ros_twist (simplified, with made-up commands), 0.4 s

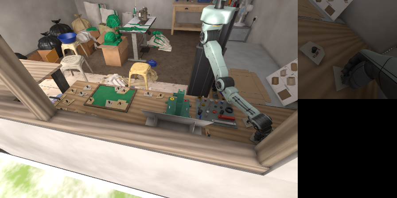R 451 595 27, 0 0 -100, -61 79 -1, 7, tips 20 42 148, 30 67 149, 8 68 149, -13 49 75. Base. Camera 1260 282 886, -56 -43 -70, -59 81 -2

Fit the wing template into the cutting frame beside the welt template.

twist: {linear: {x: 0.000, y: 0.000, z: 0.006}, angular: {x: 0.00, y: 0.00, z: 0.00}}
gripper: {position: 0.000}
thumb: {thumb_x: 0.000, thumb_y: 0.000, thumb_z: 0.000}
index: {index_x: 0.000, index_y: 0.000, index_z: 0.000}
middle: {middle_x: 0.000, middle_y: 0.000, middle_z: 0.000}
ring: {ring_x: 0.000, ring_y: 0.002, ring_z: -0.003}
cmd_vel: {linear: {x: 0.000, y: 0.000}, angular: {z: 0.000}}
